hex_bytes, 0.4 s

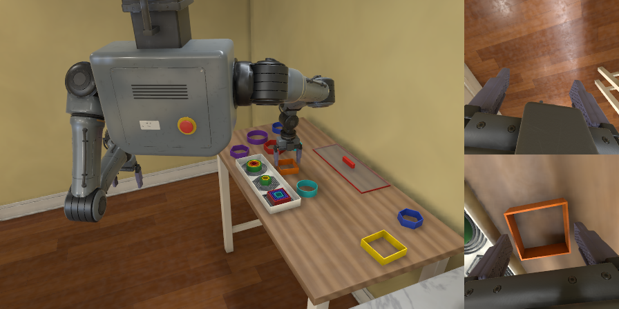R 213 847 1361, 0 100 -1, 99 0 15, 94. L -454 781 1136, 0 100 0, 99 0 -13, 94. Base. Camera 1753, -2 51 86, 100 5 0

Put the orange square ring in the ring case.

8047F78E180A8187FF218800800800800800800000800800800
